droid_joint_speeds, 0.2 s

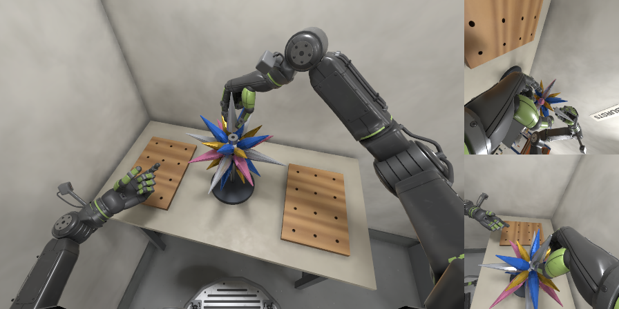R joints 63 23 -46 93 78 -82 14, 486 -1 1058, -27 23 -94, 65 76 0, 11, tips 15 29 124, 16 65 125, 7 44 63, -10 42 56, -22 41 51. L joints -17 29 7 100 127 -50 60, 415 229 948, 35 -72 60, -64 28 71, 40, tips 15 -9 124, 15 -84 125, 7 -43 74, -10 -40 66, -22 -39 59. Torso joints 455. Base. Head 0 52. Camera 97 1 1417, 61 0 -79, 0 -100 0

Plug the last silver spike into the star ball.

[-0.03, 0.01, 0.00, 0.01, -0.01, 0.02, -0.02, 1.00, 0.000, 0.000, 0.000, 0.000, 0.000, 0.000, 0.000, 0.000, 0.000, 0.000, 0.000, 0.000, 0.000, 0.000, 0.000, 0.00, 0.00, 0.00, 0.00, 0.00, 0.00, 0.00, 0.59, 0.000, 0.000, 0.000, 0.000, 0.000, 0.000, 0.000, 0.000, 0.000, 0.000, 0.000, 0.000, 0.000, 0.000, 0.000, 0.000, 0.000, 0.000, 0.00, 0.00, 0.00]
